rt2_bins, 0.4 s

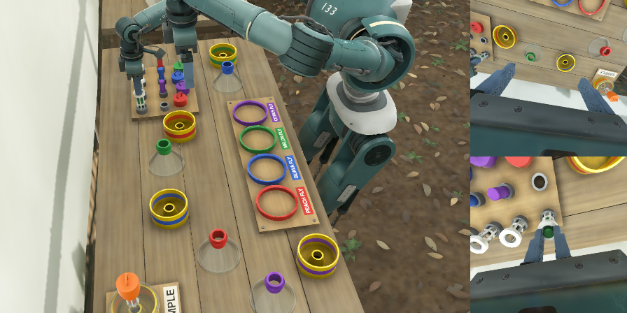R 635 -147 110, 1 0 -100, 0 100 0, 18. L 494 170 391, 0 0 -100, 0 100 0, 110. Base. Camera 541 1125 1053, -12 -69 -71, -99 17 0

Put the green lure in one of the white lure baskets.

0 128 128 127 128 128 128 176 128 128 128 128 128 128 0 128 128 128
